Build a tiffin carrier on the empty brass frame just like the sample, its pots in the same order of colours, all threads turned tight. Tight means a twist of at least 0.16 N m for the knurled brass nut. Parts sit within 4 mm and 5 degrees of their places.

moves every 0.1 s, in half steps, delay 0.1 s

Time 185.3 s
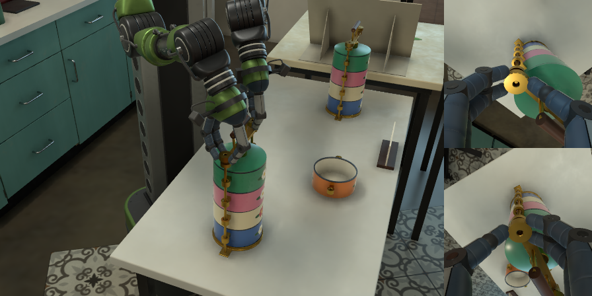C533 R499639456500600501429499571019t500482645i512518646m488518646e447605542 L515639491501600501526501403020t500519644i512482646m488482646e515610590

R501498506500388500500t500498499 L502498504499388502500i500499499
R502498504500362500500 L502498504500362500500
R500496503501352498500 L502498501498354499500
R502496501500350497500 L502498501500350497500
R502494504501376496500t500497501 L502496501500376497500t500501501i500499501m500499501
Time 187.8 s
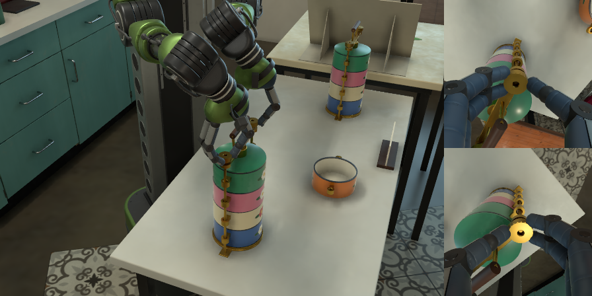C533 R499639456500600500408500460017t500484643i512517645m488518646e449593528 L515639491500600500599500489018t500518644i512483645m488482645e509599578

R500496503500640500500t500513495m500487496 L500496503500640500500t500487496i500511497m500511497
R500496503498648499500t500511496i500490497m500489497 L500496503498648499500t500488496i500510497m500510497
R500496503498650499500t500510497i500491498m500490497 L499496502497652500500t500489496i500509497
R503496502497624498500t500509497i500492498m500491497 L499496502497626500500t500490496i500508497m500508497
R504496501496578499500t500508497i500493498m500492497 L502496501497578500500t500491497i500507498m500507498
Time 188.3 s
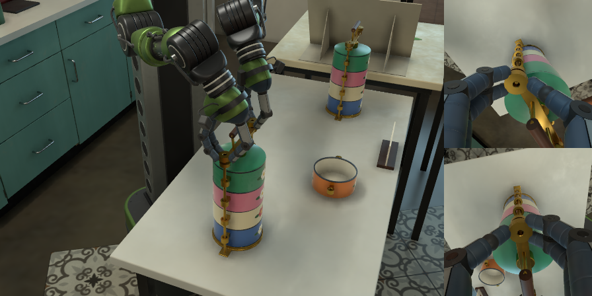C533 R499639456499600502416499554016t500484643i512517646m488517646e446604539 L514639491500600502545502411018t500518644i512483646m488483645e513608588

R503496502496536499500t500507498i500494498m500494498 L502496501497536500500t500492497i500506498
Rt500506498i500495498 Lm500506498
Rm500495498 Lt500493498
Rt500506499i500496499 Li500506498
Rt500505499m500496499 Lm500506498
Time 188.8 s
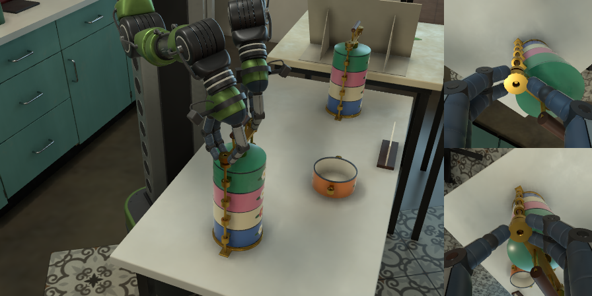C533 R499638456500600500432501573017t500483644i512517646m488518646e447606542 L514639491500600501522500403018t500518644i512483646m488483646e515610590

Lt500493498
Rt500504498i500496499 L502496504t500494498i500505498m500505498
Rt500503499i500497499m500497499
L502496504
Ri500498499
Rt500503499
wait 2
R501500506t500501500i500499500m500499500 Lt500496499i500503499m500503499
R501500506502492501500t500500501i500499500m500499500 L502498504500490500500t500499500i500501500m500501500
R501500506502452501500t500498500i500502500m500502500 L503498505500452500500t500502500i500498500m500498500
R502500507502406501500t500497500i500503500m500503500 L503498505500406500500t500502500i500498500m500498500
R501500506500370500500 L502498504500372500500
